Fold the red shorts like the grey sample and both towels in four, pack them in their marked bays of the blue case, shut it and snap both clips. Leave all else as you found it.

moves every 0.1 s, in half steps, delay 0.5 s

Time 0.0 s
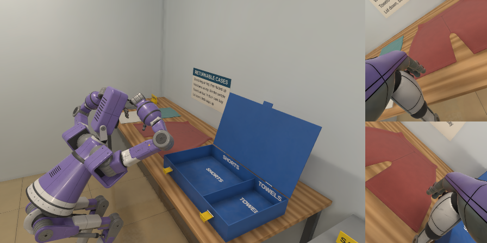C521 R462642584500600500575500567096t515488623i521606624m504606625r487607622e485632518 L396655647500600500425500433096t515512623i521394624m504394625r487393622e322652653

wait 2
R500502500 L500502500
Re502496496 Le492494497
Re501492494 Le488488495
R500500500e501488492 Le485484493
Re503488490 Le483484493
Re501484490 Le481480492
R500502500e501484488 L500502500e479478490
Re501484488 Le477476488
Re501482488 Le479474488
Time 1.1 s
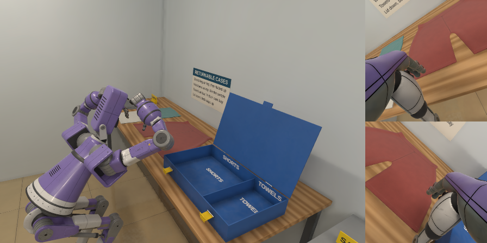C521 R462642584500600500574500567096t515488623i521606624m504606625r487607622e486631518 L396655647500600500426500433096t515512623i521394624m504394625r487393622e320651652

Re501480488 Le479474488
Re501480488 Le479472488
Re501480488 Le479472488
Re501478488 Le481470488
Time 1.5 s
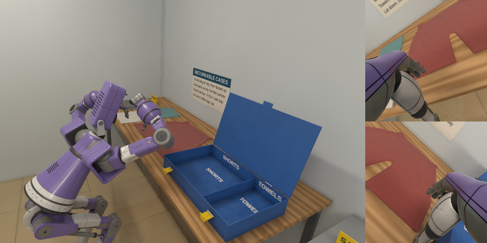C521 R462642584500600500575500567096t515488623i521606624m504606625r487607622e486628516 L396656647500600500425500433096t515512623i521394624m504394625r487393622e317647650

Re499478488 Le481468488
Re499480488 Le483468489
Re499482490 Le485472491
Re499482492 Le487474491
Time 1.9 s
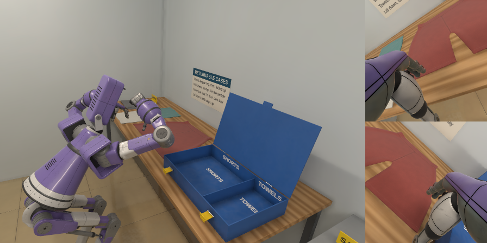C521 R462642584500600500575500567096t515488623i521606624m504606625r487607622e486624513 L396656647500600500425500433096t515512623i521394624m504394625r487393622e312641648

Re499480492 Le487472491
Re499480490 Le487470491
Re499480490 L500498500e489468493
Re499480492 Le489470493
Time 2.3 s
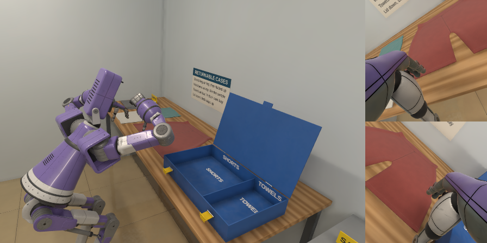C521 R462642584500600500575500567096t515488623i521606624m504606625r487607622e486619510 L396656647500600500425500433096t515512623i521394624m504394625r487393622e308635646

R500498500e499480492 Le491472493
Re500484494 Le494478495
Re500490496 Le496484496
L500498500
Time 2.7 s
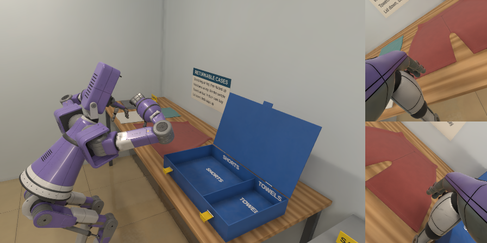C521 R462642584500600500574500567096t515488623i521606624m504606625r487607622e486615509 L396656647500600500425500433096t515512623i521394624m504394625r487393622e306629644

R500498500e500494498 Le498492498
hold
hold
hold
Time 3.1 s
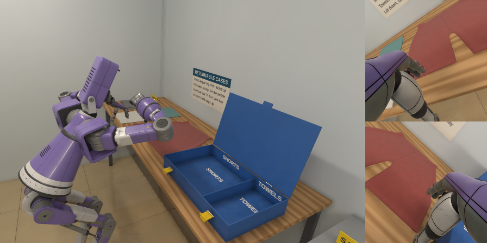C521 R462642584500600500574500567096t515488623i521606624m504606625r487607622e486611507 L396656647500600500425500433096t515512623i521394624m504394625r487393622e304623643

hold
hold
B501501498
B502504494
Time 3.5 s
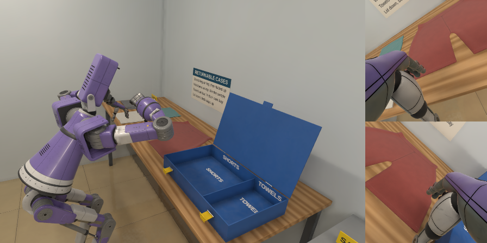C521 R462642584500600500574500567096t515488623i521606624m504606625r487607622e486610507 L396655647500600500425500433096t515512623i521394624m504394625r487393622e304621642

B504508489
B507513483
B509516478
B511520473
B513523469
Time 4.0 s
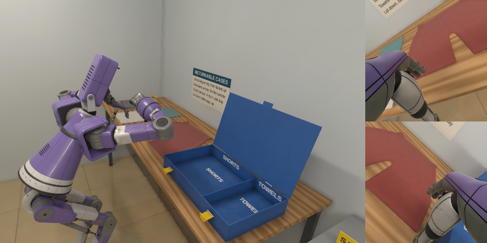C521 R462642584500600500575500566096t515488623i521606624m504606625r487607622e485610507 L396655647500600500425500434096t515512623i521394624m504394625r487393622e304621642

B515525464
B517528460
B518531457
B519533453
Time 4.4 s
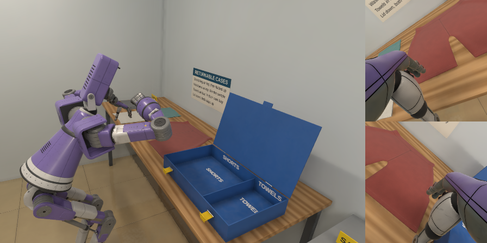C521 R463642585500600500578500562096t515488623i521606624m504606625r487607622e483610506 L401655651500600500422500438096t515512623i521394624m504394625r487393622e308621650

B520535451
B521536450
B522537448
B523538446
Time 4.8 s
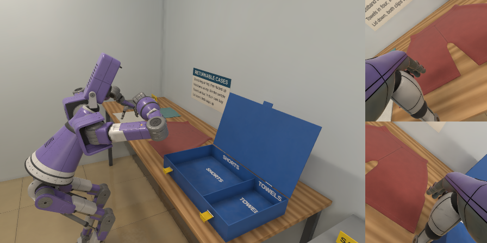C521 R467642586500600500584500553096t515488623i521606624m504606625r487607622e479610506 L412655658500600500415500447096t515512623i521394624m504394625r487393622e319621667

B524539444
B524538445
B523538446
B522537447
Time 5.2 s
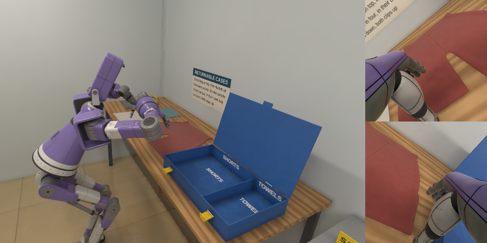C521 R472642587500600500591500541096t515488623i521606624m504606625r487607622e471610506 L428655667500600500409500459096t515512623i521394624m504394625r487393622e337621688

B522537448
B521535450
B520534452
B519532455
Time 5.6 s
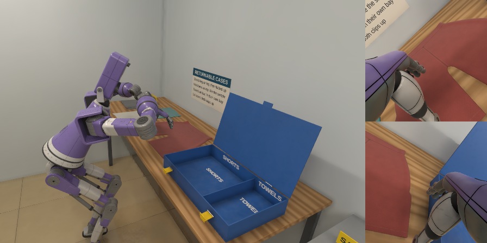C521 R477642587500600500597500525096t515488623i521606624m504606625r487607622e464610507 L447655673500600500403500475096t515512623i521394624m504394625r487393622e360621709

B518530458
B516527462
B514524466
B512521471
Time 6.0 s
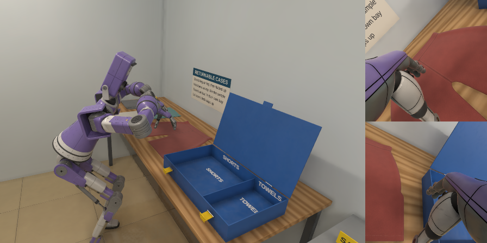C521 R482642587500600500599500510096t515488623i521606624m504606625r487607622e457610509 L466655676500600500401500490096t515512623i521394624m504394625r487393622e385621724

B510518475
B507514481
B505510486
B504506491
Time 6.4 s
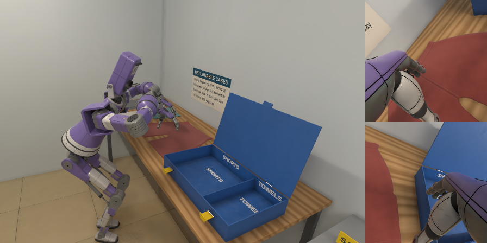C521 R487642585500600500600500498096t515488623i521606624m504606625r487607622e452610512 L481655676500600500400500502096t515512623i521394624m504394625r487393622e408621734

hold
hold
hold
hold
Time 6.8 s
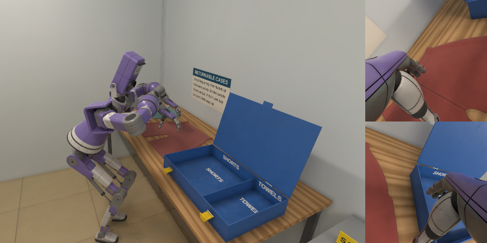C521 R489642585500600500600500491096t515488623i521606624m504606625r487607622e449610514 L489655676500600500400500509096t515512623i521394624m504394625r487393622e422621739

hold
hold
R498500502500486500500t500503501i500499501m500499500r500499500 L512500501500506500500t500497501i500501501m500501500r500501500
R498500502500472500500t500507502i500496501m500498500r500498500 L524500502502512500500t500493502i500504501m500502500r500503500
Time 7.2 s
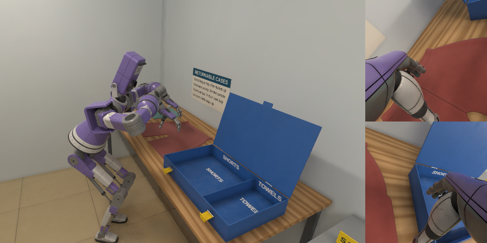C521 R489642584500600500600500490096t515488623i521606624m504606625r487607622e448610514 L491655675500600500400500510096t515512623i521394624m504394625r487393622e425621740

R498502502500464500500t500502501i500499501m500499500r500498500 L532502501502516500500t500498500i500501500
R498502504500464500500t500507502i500496501m500496500r500497500 L534502499502516498500t500493501i500504501m500504500r500503500
R498504504500466500500t500499500i500499500m500498500r500498500 L532502501500514498500t500502499i500500501m500502500r500501500
R498504502502466500500t500501500i500498500m500498500r500498500 L532502501500514498500t500501500i500502501m500503500r500502500
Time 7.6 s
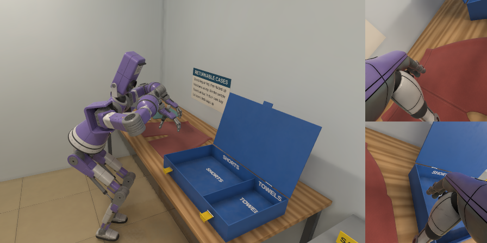C521 R489642584500600500600500491096t515488623i521606624m504606625r487607622e448610514 L491655675500600500401500510096t515512623i521394624m504394625r487393622e425621740

R496506502502466500500t500501500i500504499 L532502499502516498500t500502500
R496508502500466500500t500507501i500502499m500498500r500498500 L534502497502516498500t500499500i500502500m500502500r500502500
R498508502500464500500t500501500m500497500r500498500 L534504497502516500500t500494501i500499500
R498508502500466500500t500504501r500497500e485508487 L534504497502514500500t500490501i500501500m500502500r500503500
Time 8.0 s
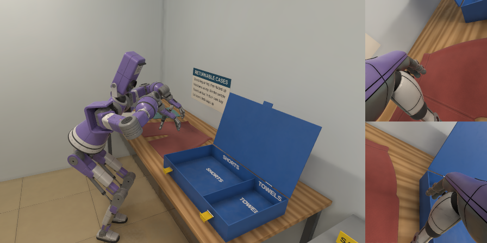C521 R489642585500600499599500516093t515494625i521600626m504603625r488604622e445613511 L497656675501600501402500521093t515506624i521398625m504397625r488397622e427621739

R498510502500466500500t500496499m500498500 L536506497502514498500t500499500i500499499m500502500r500502500
R498510502500466500500t500499500i500499500r500497500 L534506497500514498500t500501499m500503500r500503500
R498512502502466500500t500509501i500493501m500496500 L534506495500516498500
R498512500502466500500t500501499i500497500r500498500 L536506495502516498500t499500500m500503500r500502500
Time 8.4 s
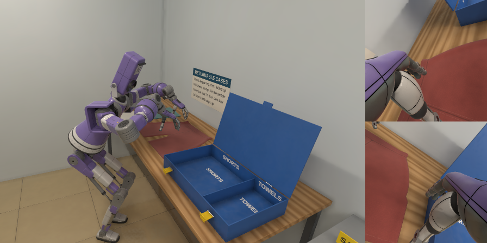C521 R488644586500600500591500540089t515496625i521600626m504602625r488602622e442616507 L504656675502600502405501532092t515507624i521401626m504399625r488398622e431622738

R496514500500466500500t500503500i500499500m500498500 L536508493502514498500t500499500
R496516502500466500500t500508500i500496500m500496500r500498500 L536508495502514498500t500498500m500503500r500503500
R496516502500466502500t500499499i500499499m500498500 L536508495502514500500t500493501i500495499m500501500r500502500
R498518500500466502500t500503500i500498500m500498500r500497500 L538508493502514500500t500498500i500493498m500502500r500502500
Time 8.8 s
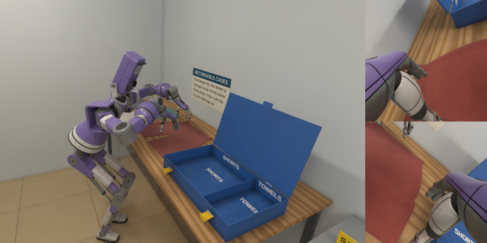C521 R487646586500600500578500562089t515495625i521599626m504599625r488598622e439619505 L512657675502600502409501542085t515503624i521405627m504402625r488401622e435622736

R498518500500466500500t500495499i500502499m500499500 L537510491500516498500t500499500i500499498r500502500e527496484
R498520502500466500500t500501500i500499500m500498500r500497500 L537512491500516498500i500505499m500501500
R496520502500464500500t500507500i500495500m500497500 L536512493502514498500t500492500i500501500m500503500
R496522500500464500500t500499500i500499500m500499500r500498500 L538514493502514498500t500498500i500497499r500502500
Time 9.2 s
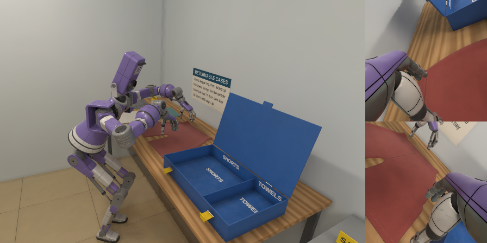C521 R487649587501600500560500580076t515504626i521594626m504595625r488597622e438622504 L519659673503600504415501552082t515502624i521405627m504405625r488404621e441622733

R498524500500466500500t500503500i500497500m500498500e506510503 L537514491502514498500i500503499r500502500
R498524500500466500500t500498499i500499500m500498500r500498500 L537514491502516498500t500501500m500503500r500503500
R498526500500466500500t500503500i500498500r500498500 L539514491502516500500m500502500
R496526500500466500500t500498500m500498500r500498500 L539514491502514498500m500501500r500503500
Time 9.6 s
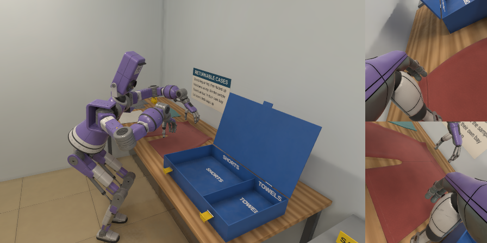C521 R486653587500600500538500593076t515502625i521593625m504593625r488594622e439626505 L527661672504600504421501561079t515500624i521405626m504406625r488406621e447622730

R496528498500466500500t500502500i500499500r500498500 L539518489502514498500t500494500i500504501m500502500
R496528498500466500500t500507500i500496500m500497500r500497500 L537518489500514498500t500499500r500502500
R498530500500466500500t500499500i500501500m500499500 L537518491500514498500t500497500r500502500
R498532500500466500500t500506500i500495500m500496500r500497500 L539520491502516498500t500491500i500507500m500504500r500503500e531504463
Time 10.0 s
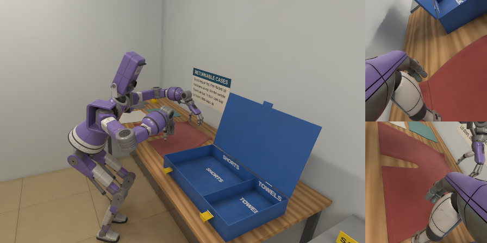C521 R486658587500600500513500599071t515505625i521590626m504591625r488592622e441628506 L535664670506600505429501570073t515497625i521408625m504409625r488408621e453624725

R498534500498466500500t500499500i500499500m500498500 L541520489502516500500t500498500i500502500m500503500
R496534498498466500500t500505500i500497500r500497500 L541522489502514500500t500494500i500502500r500503500
R496536498500464500500t500499500m500498500r500498500 L539524489502514498500t500502500m500501500
R498540498500468500500t500504500i500497500 L539528489502514498500m500501500
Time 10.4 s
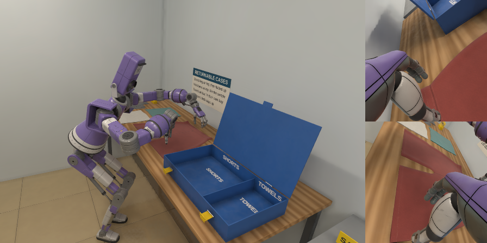C521 R485664587500600501488499599065t515508625i521587626m504588625r488589622e444632509 L544668668507600504436501577067t515494625i521411626m504411625r488411621e460626718

R498556498500478500500t501512499i500492500m500495500 L541548487502510498500
R496570498500490500500t500501500i500499500m500499500e496522502 L539568487
R496550498t500496500i500502500m500501500e494516499 L523548492
L508518497
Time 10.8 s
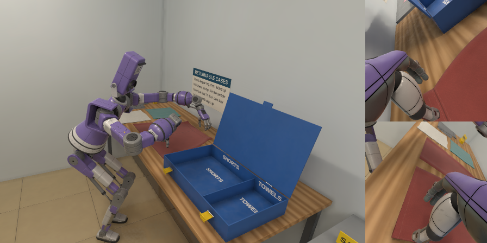C521 R484671586500600500463500593061t515510625i521585626m504586625r488586622e447636513 L552672665507600505445500584059t515489625i521415626m504414625r488414621e467628709

hold
hold
R504512498498500500500 L506510500498500504500
R504524498 L510522499497500508500
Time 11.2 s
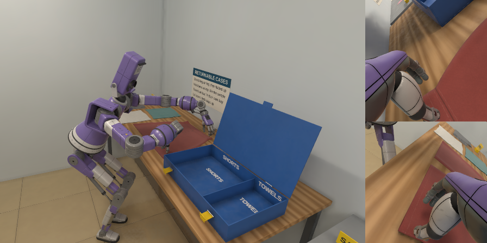C521 R483683586500600500451500587051t515516625i521581626m504583625r488585622e448641515 L560683663508600505451500587060t515490625i520415626m504415625r488415621e474632696

R502528498 L510526497495500508500
R502526498 L508522499497500506500
R502518498 L502514500498500504500e523490412
R502508498 Le513490441
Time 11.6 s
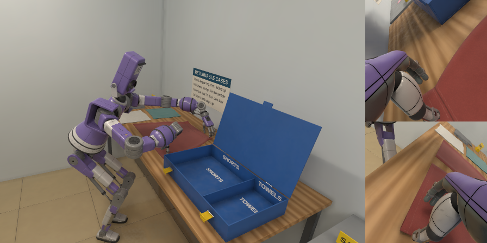C521 R483684586500600500451500587060t515510625i521584626m504585625r488585622e448642515 L561684663509599505450500587060t515490625i520415626m504415625r488415621e475633695

hold
hold
L500500500500500500500
R500500500 L500502500
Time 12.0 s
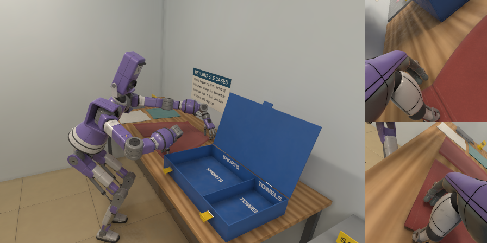C521 R484689586500600500451500587060t515510625i521584626m504585625r488585622e447644515 L562689663503600502451500587060t515490625i520415626m504415625r488415621e479634682

R500502500 L500504500
R500506500 L500506500
R500506500 L500506500
R500506500 L500506500
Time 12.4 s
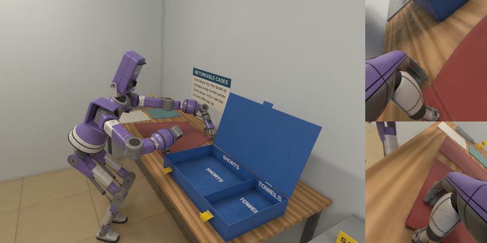C521 R484690585500600500451500587060t515510625i521584626m504585625r488585622e447644515 L562689662503600501451500587060t515490625i520415626m504415625r488415621e480632675

R500506500 L498506500
R500506500 L498506500
R500506500 L500506500
L500504500
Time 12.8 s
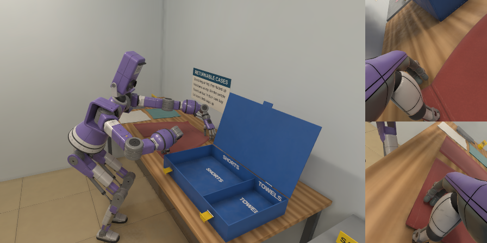C521 R484691585500600500451500587060t515510625i521584626m504585625r488585622e447645516 L562690662503600502451500587060t515490625i520415626m504415625r488415621e480633675

hold
hold
hold
R500506500 L500504500498500498500
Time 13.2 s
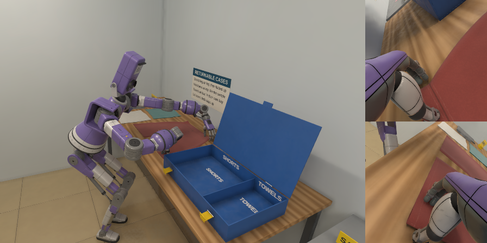C521 R484691585500600500451500587060t515510625i521584626m504585625r488585622e447645516 L562691662503600502451500587060t515490625i520415626m504415625r488415621e480633675

Ri501501500m499500501 L500506502496500496500t500501499
Re500504500 L500506502e505500465
hold
R500506498 Lt500501500
Ri500502500
L500506502t501500501
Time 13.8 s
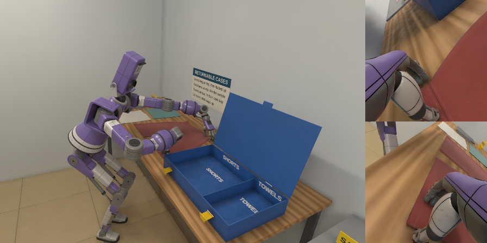C521 R484692586500600500451500587060t515510625i521584626m504585625r488585622e447645516 L562691662503600501451501587061t515491625i520415626m504415625r488415621e480634675

Lt501500501
L502498500
Rm500501500 L502492500
L502486502
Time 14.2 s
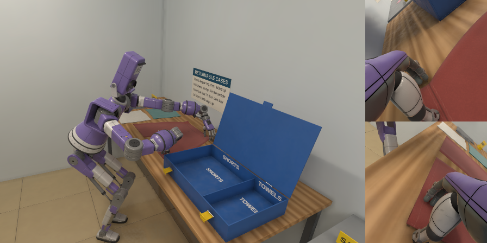C521 R484691586500600501451500587060t515509625i521584625m504584625r488585622e447646516 L562692662504600500451502587061t515492624i520415626m504415625r488415621e481633671

hold
Rm500501501
Rm501501501
hold
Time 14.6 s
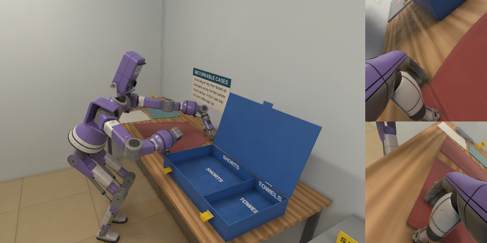C521 R484692586500600501451500587060t515509625i521585625m504584625r488585622e447646516 L562691662504600500451502587061t515491624i520415626m504415625r488415621e481633671

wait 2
Ri500500499 L500498500
Rm500501501 L502498500
L504496500
L504494502502500500500e496504545
Ri500500501 L504490502e491502555
L502486500502500498500e489502559
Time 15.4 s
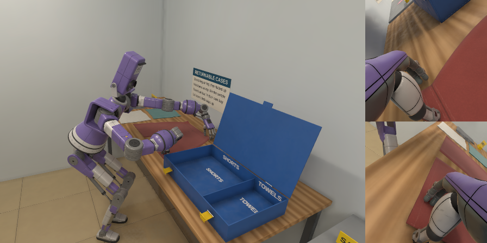C521 R484692586500600501451500587061t515509625i521585625m504585625r488585622e447646516 L562689663504600500451502587061t515491625i520415626m504415625r488415621e481632670

L500482498502500496500e487504559
L498480498502500496500
L494482499502500496500
L494484499501500494500
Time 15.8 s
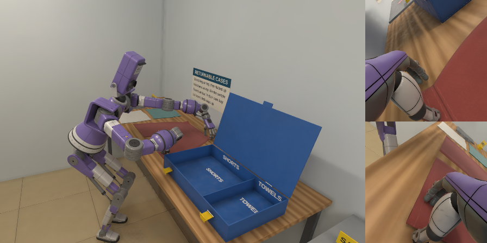C521 R484692586500600501451500587061t515509625i521585624m504585625r488585622e447646516 L563688663504600501451502587061t515491625i520415626m504415625r488415621e480632675

L496488498
Ri500499500
L500498498
hold
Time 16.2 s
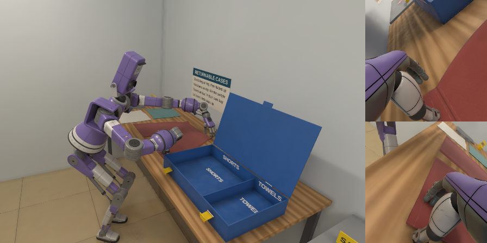C521 R484692586500600501451500587060t515509625i521585625m504585625r488585622e447646516 L563685663506600502451501587061t515491625i520415626m504415625r488415621e478632686

Ri499500500
hold
L500514500
L500530500
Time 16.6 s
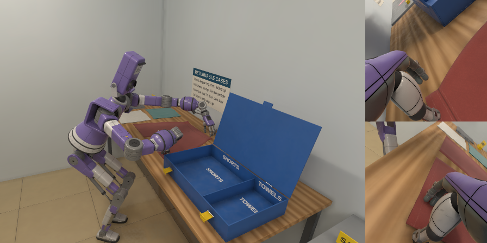C521 R484692586500600501451500587060t515509625i521585625m504584625r488585622e447646516 L562682662509600503451502587061t515491625i520415626m504415625r488415621e476632692

Rm500502501 L500540500
L502540500
L502530500
Ri501500500
